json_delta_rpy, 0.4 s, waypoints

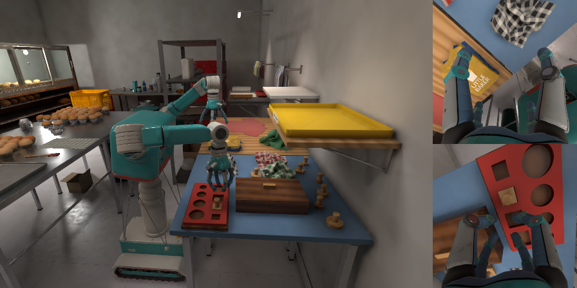R 492 -442 98, 6 -10 -99, -46 88 -12, 37, tips 0 -25 123, 26 0 123, 0 25 124, -26 0 123. L 419 18 220, 0 0 -100, 0 -100 0, 126, tips 0 73 123, 73 0 123, 0 -73 123, -73 0 123. Base. Camera 547 -1167 567, -9 92 -38, 100 9 -2

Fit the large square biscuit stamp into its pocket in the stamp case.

{"right": {"position": {"x": 18.8, "y": 59.8, "z": 6.4}, "rotation": {"roll": -6.5, "pitch": -1.4, "yaw": 24.5}, "thumb": {"thumb_x": 0.0, "thumb_y": 0.2, "thumb_z": 0.0}, "index": {"index_x": 0.6, "index_y": 0.0, "index_z": 0.0}, "middle": {"middle_x": 0.0, "middle_y": 0.1, "middle_z": 0.0}, "ring": {"ring_x": -0.1, "ring_y": 0.0, "ring_z": 0.0}}, "left": {"position": {"x": -0.3, "y": -0.2, "z": 0.1}, "rotation": {"roll": 0.0, "pitch": -0.1, "yaw": 0.0}}}
